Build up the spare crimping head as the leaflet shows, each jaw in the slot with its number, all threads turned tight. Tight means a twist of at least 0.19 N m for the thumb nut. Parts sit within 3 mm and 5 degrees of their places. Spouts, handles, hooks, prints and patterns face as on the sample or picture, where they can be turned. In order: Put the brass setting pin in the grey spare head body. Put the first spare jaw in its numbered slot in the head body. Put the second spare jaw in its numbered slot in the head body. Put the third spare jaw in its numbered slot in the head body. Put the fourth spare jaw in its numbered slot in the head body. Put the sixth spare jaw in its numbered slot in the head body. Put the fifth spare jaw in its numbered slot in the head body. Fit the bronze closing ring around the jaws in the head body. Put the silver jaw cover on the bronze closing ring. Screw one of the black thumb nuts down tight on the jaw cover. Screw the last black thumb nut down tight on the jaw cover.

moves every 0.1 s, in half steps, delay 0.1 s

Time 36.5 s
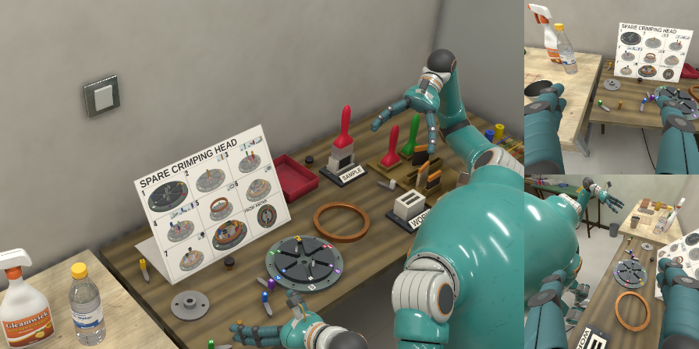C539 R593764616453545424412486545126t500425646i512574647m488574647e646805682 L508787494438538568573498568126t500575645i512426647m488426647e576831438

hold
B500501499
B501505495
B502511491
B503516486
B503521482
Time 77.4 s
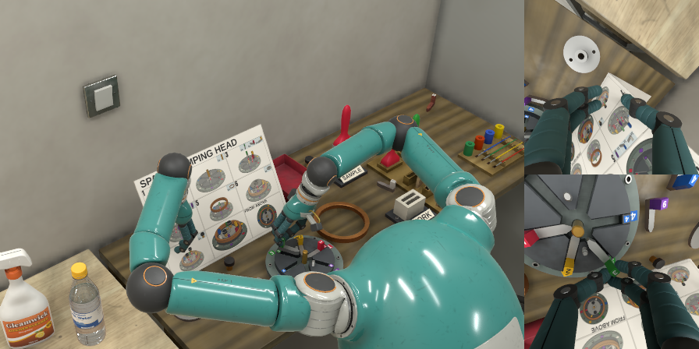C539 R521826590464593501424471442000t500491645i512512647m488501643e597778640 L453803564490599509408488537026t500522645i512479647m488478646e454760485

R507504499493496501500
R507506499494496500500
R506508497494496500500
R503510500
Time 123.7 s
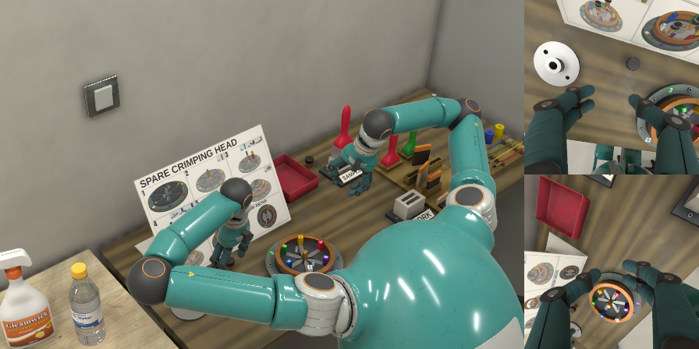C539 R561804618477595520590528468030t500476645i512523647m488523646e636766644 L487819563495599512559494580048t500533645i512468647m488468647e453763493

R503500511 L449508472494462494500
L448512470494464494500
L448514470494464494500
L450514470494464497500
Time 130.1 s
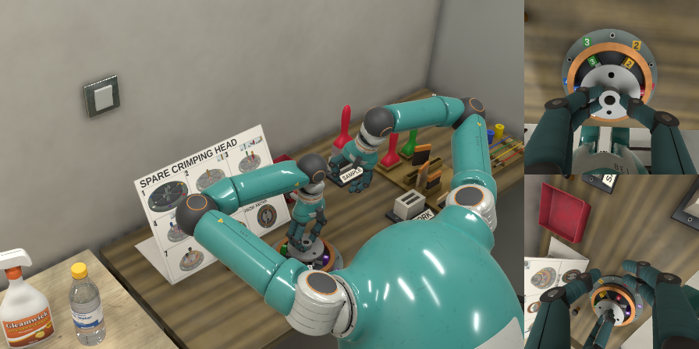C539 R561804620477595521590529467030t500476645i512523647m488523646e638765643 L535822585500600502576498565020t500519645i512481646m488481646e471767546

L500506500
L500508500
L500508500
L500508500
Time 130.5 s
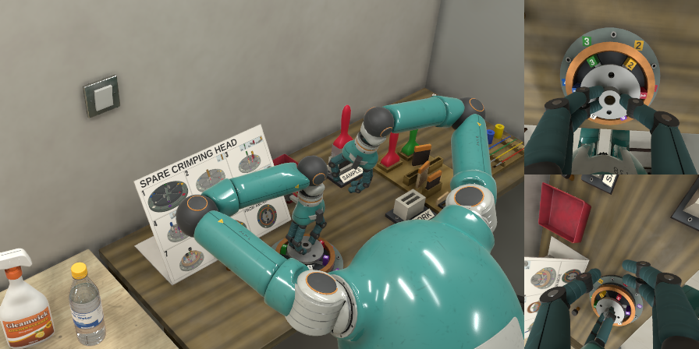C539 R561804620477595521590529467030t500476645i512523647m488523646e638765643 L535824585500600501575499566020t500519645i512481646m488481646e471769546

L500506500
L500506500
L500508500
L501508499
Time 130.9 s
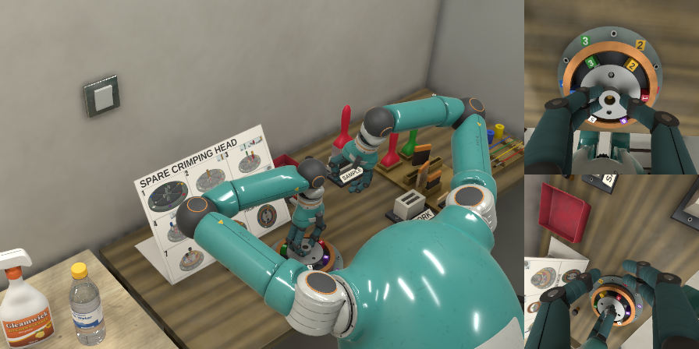C539 R561804620477595521590529467030t500476645i512523647m488523646e638765643 L535827585500600501575499566020t500519645i512481646m488481646e471770546

L500508500
L500508500
L500506500
L500506500
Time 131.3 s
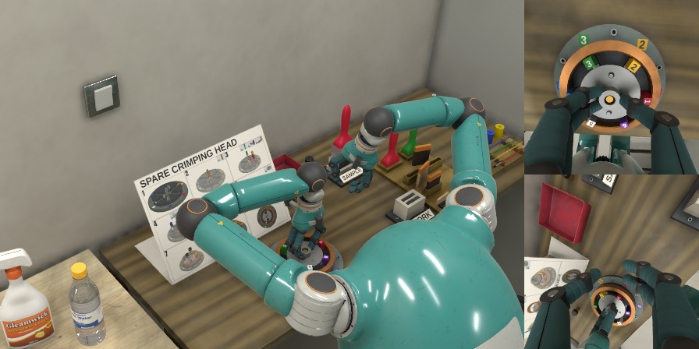C539 R561804620477595521590529467030t500476645i512523647m488523646e638765643 L535829585500600501575499566020t500519645i512481646m488481646e471771546

L500508500
hold
L501500499
L500498500
hold
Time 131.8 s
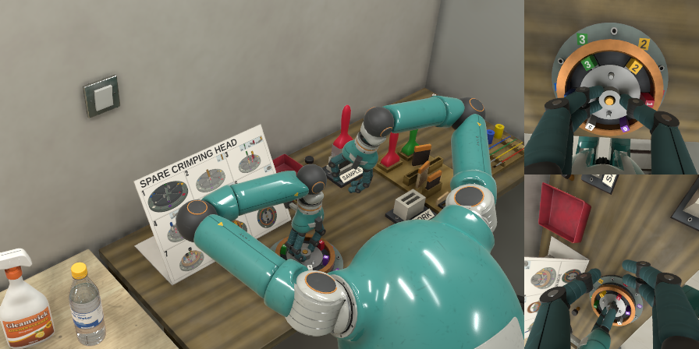C539 R561804620477595521590529467030t500476645i512523647m488523646e638765643 L535830585500600501575499566020t500519645i512481646m488481646e471772546

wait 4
L500500500t500487495i500510497m500512496
Lt500497499i500503499m500503499
Lt500501500i500499500m500499500
Lt500502500i500498500m500498500
L501498499t500503500i500497500m500497500
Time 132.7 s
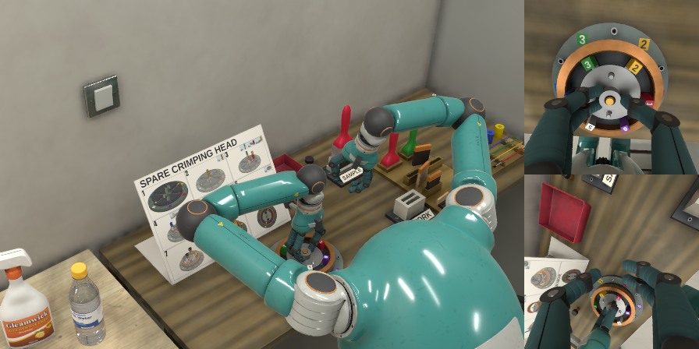C539 R561804620477595521590529467030t500476645i512523647m488523646e638765643 L535830585500600501575499566024t500521645i512480646m488479647e471772546

L501494499t500505500i500495500m500495500
L500486500t500509500i500489500m500491500
L497476500500498500500t500508500i500492500
L487464499500492500500
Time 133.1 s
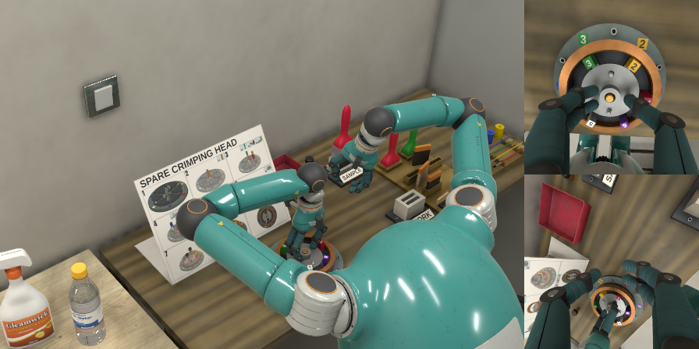C539 R561804620477595521590529467030t500476645i512523647m488523646e638765643 L535828585500600501575499566038t500528645i512472647m488472647e471772546

L479458499500482500500i500499500
L476468499501466499500t500501500
L476482499503452500500
L472492497503442500500
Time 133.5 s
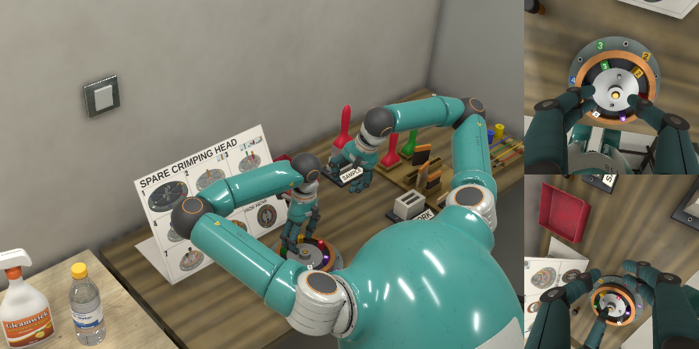C539 R561804620477595521590529467030t500476645i512523647m488523646e638765643 L530821585500600502561498579045t500531645i512469646m488469647e469767543

L466492497503438500500
L462492496503436500500
L462492496504436499500
L462494496504436499500e480484466
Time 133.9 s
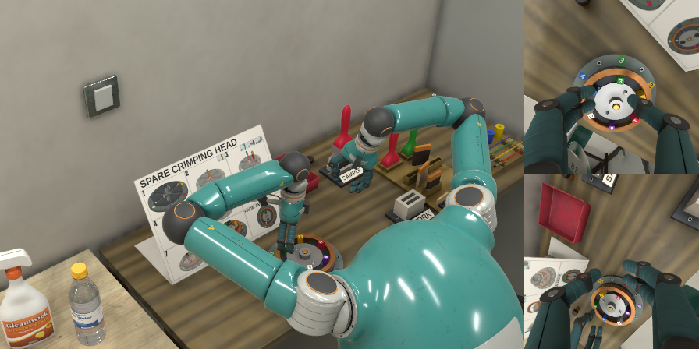C539 R561804620477595521590529467030t500476645i512523647m488523646e638765643 L523819584499600505518496598045t500531645i512469646m488469647e465765537

L460494497503436497500
L460496497503436497500
L460498497504438499500
L460500497503436497500
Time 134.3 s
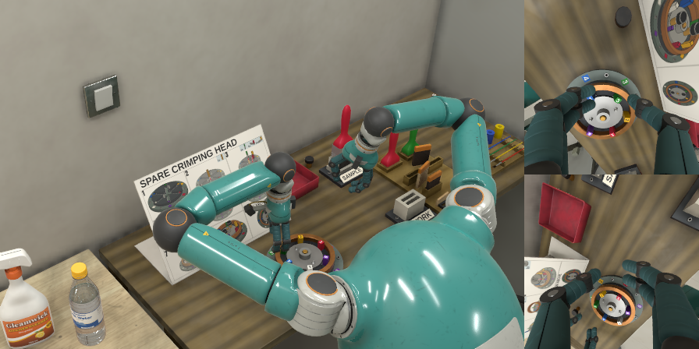C539 R561803620477595521590529467030t500476645i512523647m488523646e638766643 L514818583499600507471493595045t500531645i512469646m488469647e461763529

L460500497501436496500
L460502497499436496500
L462504496499436496500
L460506497499436496500
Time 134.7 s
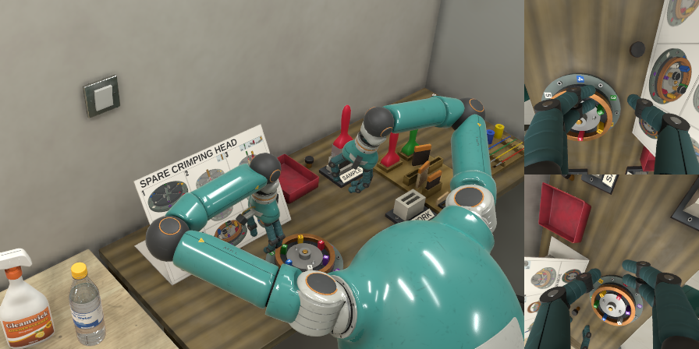C539 R561804620477595521590529467030t500476645i512523647m488523646e638766643 L505818582499600507429494571045t500531645i512469646m488469647e458763523

L460508497497436497500e493492476
L460510497497436497500e494496480
L460508497497436497500e494498480
L460510497497436497500
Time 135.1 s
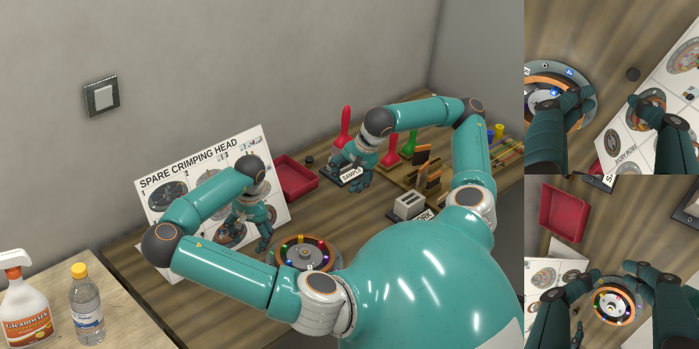C539 R561803620477595521590529467030t500476645i512523647m488523646e638766643 L498820582499600505406497535045t500531645i512469646m488469647e456763517

L463510497497438497500
L470510499496442499500
L476510499497448500500
L479518499497460500500
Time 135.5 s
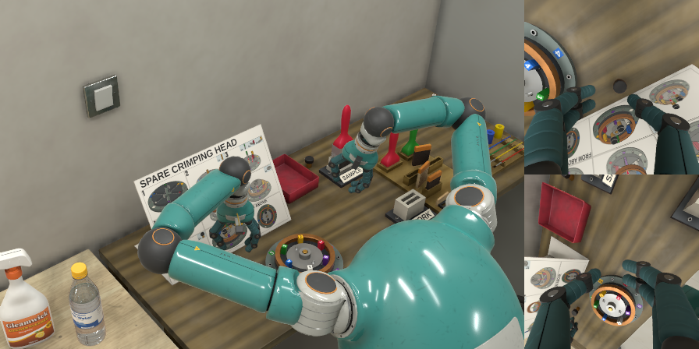C539 R561804620477595521590529467030t500476645i512523647m488523646e638765643 L489822581500600502401500484045t500531645i512469646m488469647e455763514

L477524497500470500500
L484526499500484500500
L493524499
L497516500500500500500
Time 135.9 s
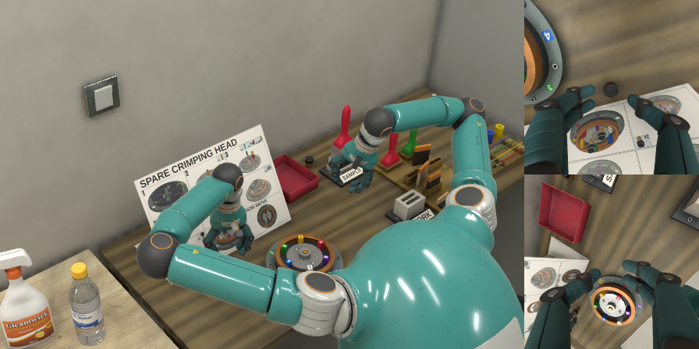C539 R561804620477595521590529467030t500476645i512523647m488523646e638765643 L485827580500600501406500466045t500531645i512469646m488469647e455765512

hold
hold
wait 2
L501512501t500496500i500505500m500505500
L501524501
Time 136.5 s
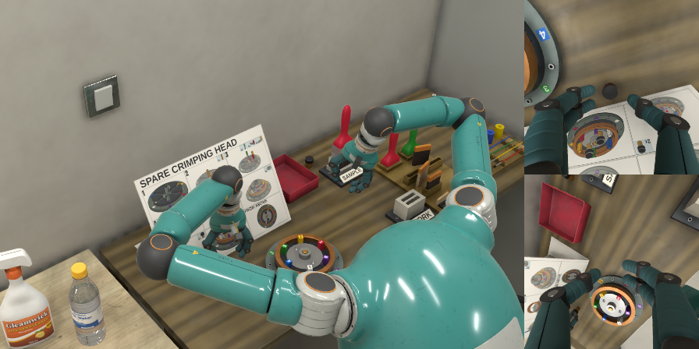C539 R561804620477595521590529467030t500476645i512523647m488523646e638765643 L485829580500600501406500466045t500531645i512469646m488469647e454766512

L500528500t500496500i500505500m500505500
L500524500t500496500i500505500m500505500
L500516500t500496500i500505500m500505500
L501510499t500496500i500505500m500505500
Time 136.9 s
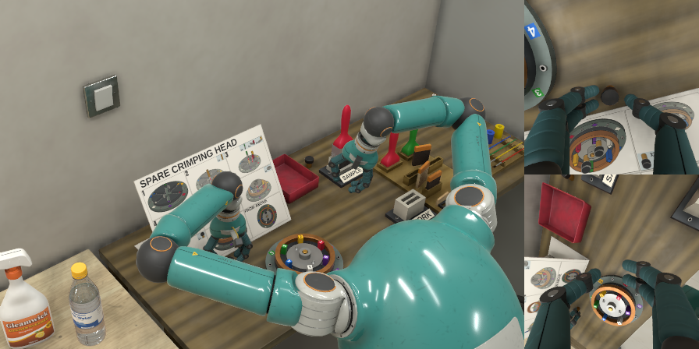C539 R561804620477595521590529467030t500476645i512523647m488523646e638765643 L485833580500600501406500466036t500527645i512474646m488474647e454769513

Lt500496500i500505500m500505500
Lt500496500i500505500m500505500
Lt500496500i500505500m500505500
Lt500496500i500505500m500505500
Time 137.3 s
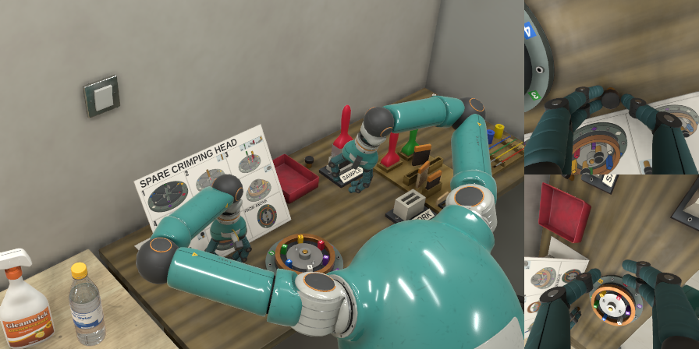C539 R561804620477595521590529467030t500476645i512523647m488523646e638765643 L485835580500600501406500466023t500522645i512481646m488481647e454769513

Lt500501500i500505500m500501500
Lt500497499i500502499m500503499
Lt500491497i500505498m500507497
Lt500485495i500508497m500510496
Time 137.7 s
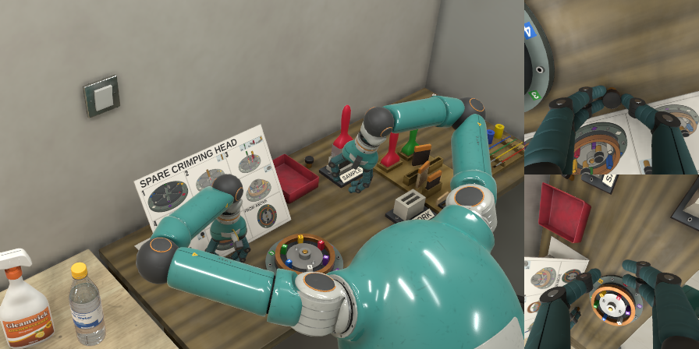C539 R561804620477595521590529467030t500476645i512523647m488523646e638765643 L485835580500600501406500466021t500522646i512484647m488483647e454769513

Lt500489496i500507497m500508497
Lt500489496i500508497m500509497
hold
hold
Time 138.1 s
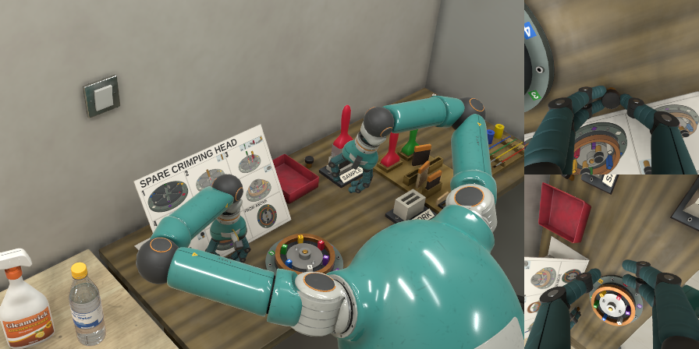C539 R561804620477595521590529467030t500476645i512523647m488523646e638765643 L485835580500600501406500466018t500519645i512484646m488483647e454769513

L500488500t500489496m500510497
L501474501t500488496i500509497
L511462500500502500500
L524456499501504501500
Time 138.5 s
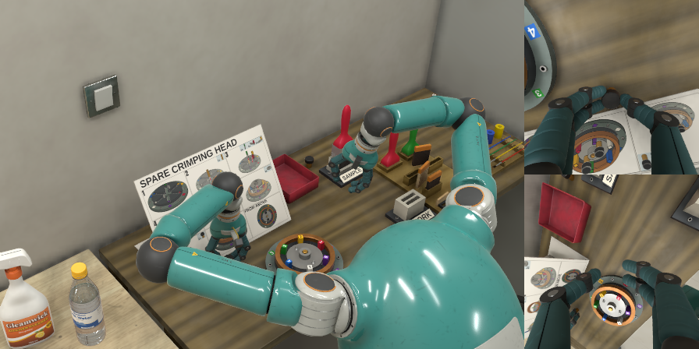C539 R561804620477595521590529467030t500476645i512523647m488523646e638765643 L485833580500600501406500466018t500519645i512484646m488483647e454768513

L545458497504514501500m500511496e509472508
L565462497507522501500t500487495
L578464496508526503500i500510496
L588466494506528503500
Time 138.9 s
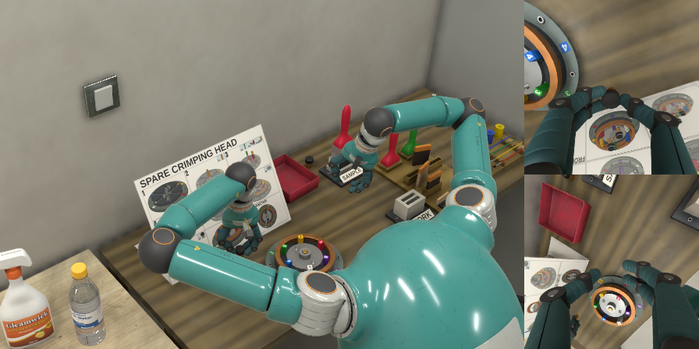C539 R561804620477595521590529467030t500476645i512523647m488523646e638766643 L495823580499600505403500475018t500519645i512484646m488483647e456763515

L590470494503530503500t500486495m500512496
L593478494501530501500
L595486495497530500500
L595494495493530499500t500486494i500511496
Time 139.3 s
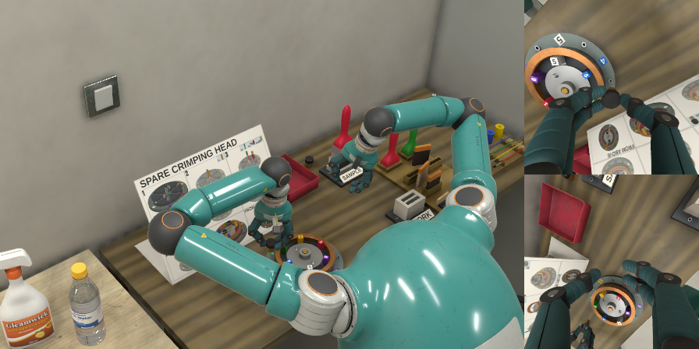C539 R561804620477595521590529467030t500476645i512523647m488523646e638766643 L515817579498600508400498497018t500519645i512485646m488483647e460759525

L585500497490528499500
L574504497490524499500
L557512497493518499500
L541520498497512497500e521506530
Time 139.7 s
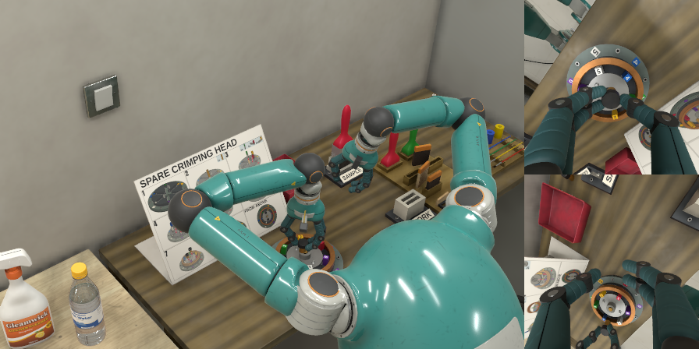C539 R561804620477595521590529467030t500476645i512523647m488523646e638766643 L532817579499600503401499517018t500519645i512485646m488483647e469759541

L521524499e513506516
L507524499
L500514500
L500504500
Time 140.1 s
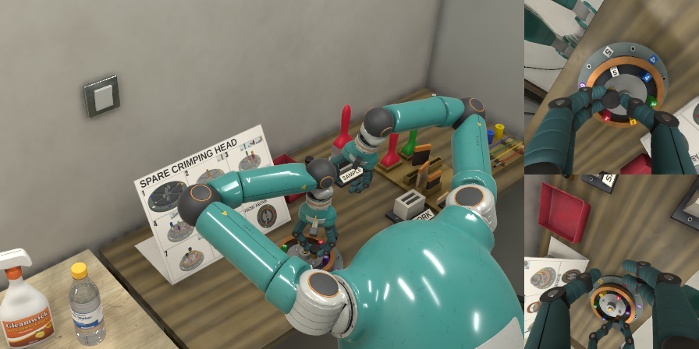C539 R561804620477595521590529467030t500476645i512523647m488523646e638766643 L540822578501600501403500524018t500519645i512485646m488483647e472761545

hold
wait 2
L500502500
L500506500
L500510500
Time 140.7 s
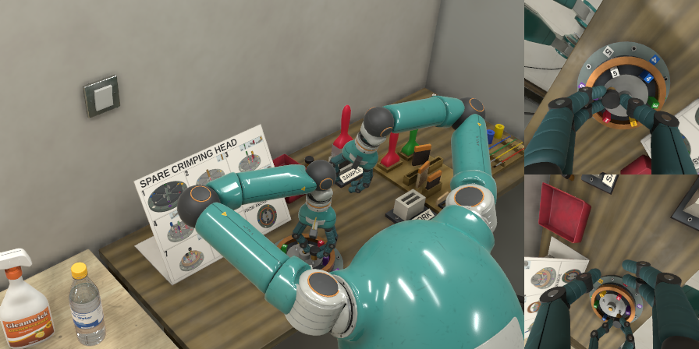C539 R561804620477595521590529467030t500476645i512523647m488523646e638766643 L540822578501600501403501524018t500519645i512485646m488483647e472761545

L500510500
L500510500
L500510500
L500510500
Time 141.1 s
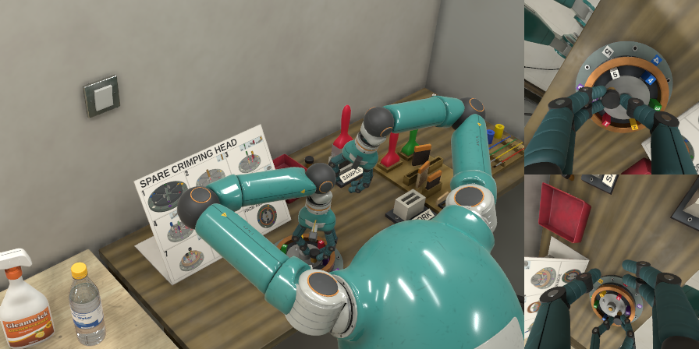C539 R561804620477595521590529467030t500476645i512523647m488523646e638766643 L539825578501600501403501523018t500519645i512485646m488483647e472762546

L500508500
L501506501500502500500
L500500500500500500500
hold
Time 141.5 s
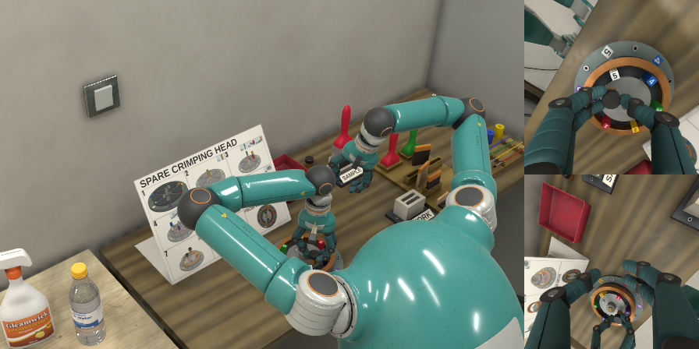C539 R561803620477595521590529467030t500476645i512523647m488523646e638766643 L539826578501600501403500524017t500519645i512485646m488484646e472763546

hold
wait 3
L501500501500544500500t500478490i500516493m500518492
L500500503500588500500t500471485i500522490m500523489
L500500503500604500500m500524489
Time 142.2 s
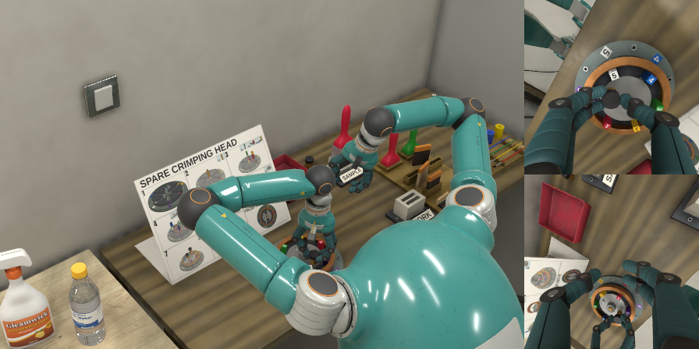C539 R561804620477595521590529467030t500476645i512523647m488523646e638766643 L539826578501600501407500536017t500519645i512485646m488484646e472764546

L500500503500606500500t500471485
L501500501500606500500i500522490e500510503
L501500501501606499500
L501500501501604499500
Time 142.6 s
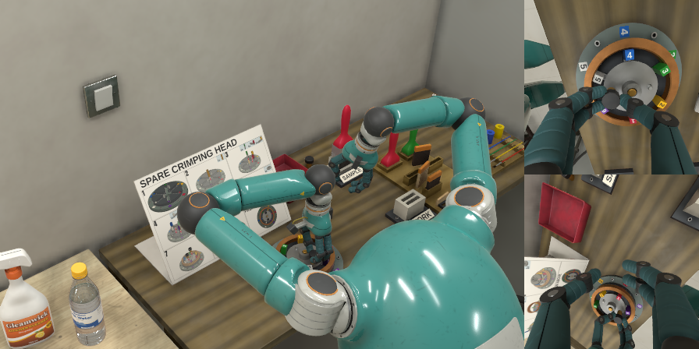C539 R561804620477595521590529467030t500476645i512523647m488523646e638765643 L539826579501600500459500591016t500518644i512485646m488484646e472767547

L503500503500604500500
L503500503500604500500e500504503
L503500503501604499500
L501500501501604499500
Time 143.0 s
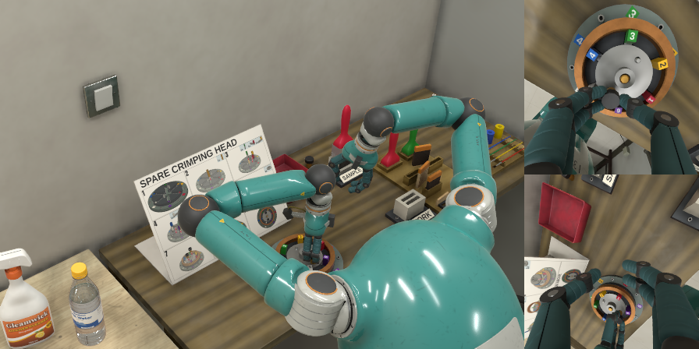C539 R561804620477595521590529467030t500476645i512523647m488523646e638766643 L539826579501600500536500593016t500518644i512485646m488484646e472769547

L503500503501600499500
L503500503501576499500
L501500501500550500500
L501500501500536500500
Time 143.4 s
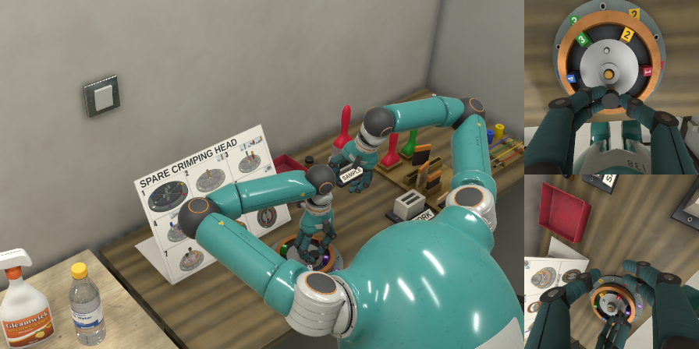C539 R561803620477595521590529467030t500476645i512523647m488523646e638766643 L540826579501600500585499553016t500518644i512485646m488484646e472772547

L501500501501534499500
L501498501501534499500
L501498501501534499500e503494500
L503500503500534500500
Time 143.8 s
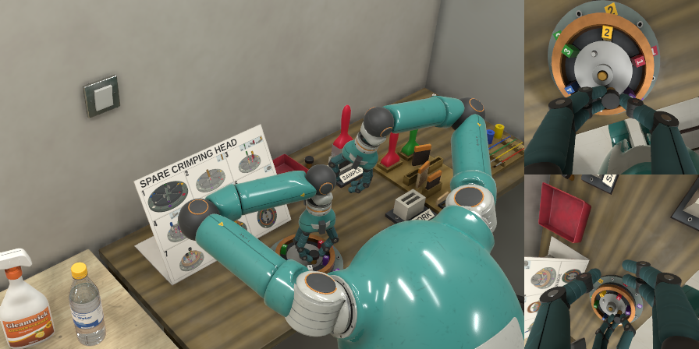C539 R561804620477595521590529467030t500476645i512523647m488523646e638766643 L540826579501600500596499526016t500518644i512485646m488484646e472773548

L503500503500534500500
L501498501501534499500
L501500501501534499500
L503500503501534499500
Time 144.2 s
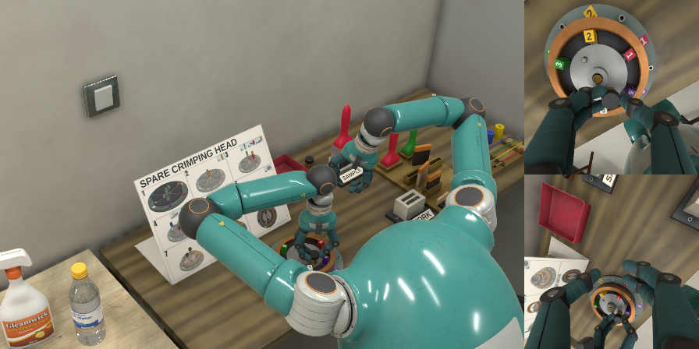C539 R561804620477595521590529467030t500476645i512523647m488523646e638766643 L540826579500600500600500497016t500518644i512485646m488484646e472772548

L503498503500538500500
L501500501500564500500
L501500501500584497500
L501500501500574497500
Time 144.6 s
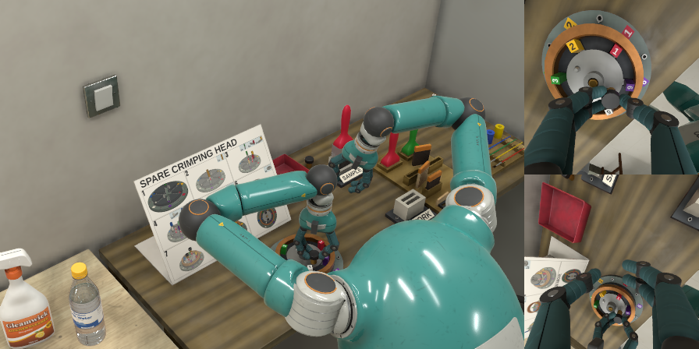C539 R561804620477595521590529467030t500476645i512523647m488523646e638766643 L540826578500600500593500463016t500518644i512485646m488484646e472774548

L503500503501550499500
L503500503500538500500
L503498503500534500500
L503500503500534500500
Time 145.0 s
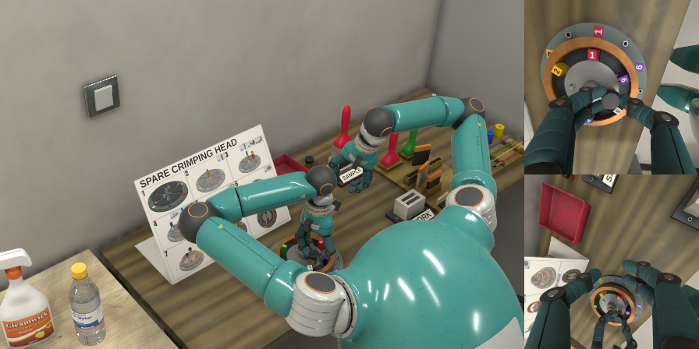C539 R561803620477595521590529467030t500476645i512523647m488523646e638765643 L540826578500600501568500427016t500518644i512485646m488484646e472775548

L503500503500538497500e499498499
L501498501500562497500
L503498500500588500500
L503500500500602500500
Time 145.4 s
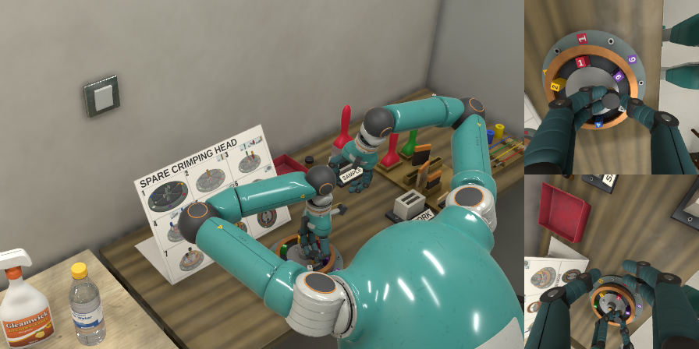C539 R561804620477595521590529467030t500476645i512523647m488523646e638766643 L540826578501600501540500408016t500518645i512485646m488484646e472776548

L501500501499606499500
L501498501500604497500e499506499
L501500501501606499500
L501500501500604500500
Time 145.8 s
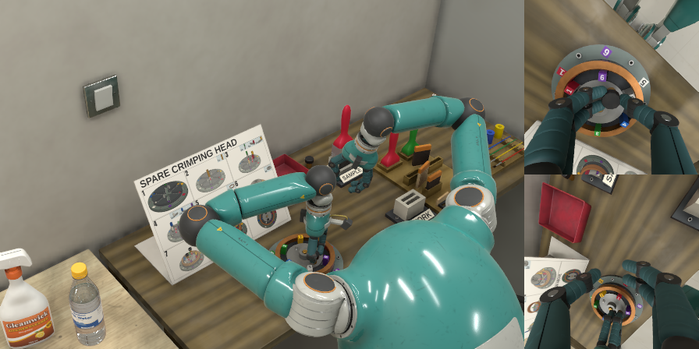C539 R561803620477595521590529467030t500476645i512523647m488523646e638766643 L540826578500600500474500404016t500518645i512485646m488484646e472778548

L501498501500596500500
L501498501500562500500
L503498500500524500500
hold
